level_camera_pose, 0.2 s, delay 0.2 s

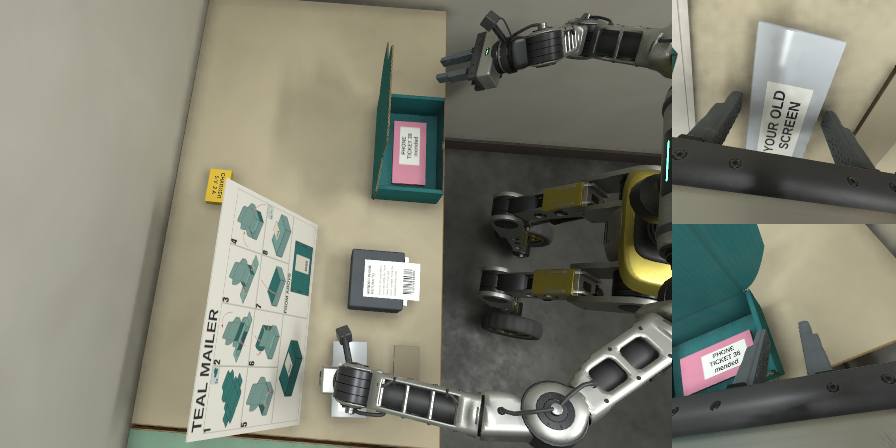R 248 873 595, -72 66 21, 28 0 96, 32. L 39 991 -50, 0 100 0, 100 0 -6, 87. Base. Camera 1011, 1 96 27, 100 -1 0
R562718399428566521528500596032 L510748238500600500600500494087 B500500500

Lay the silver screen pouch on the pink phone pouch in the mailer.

L510748238500600500600500494082
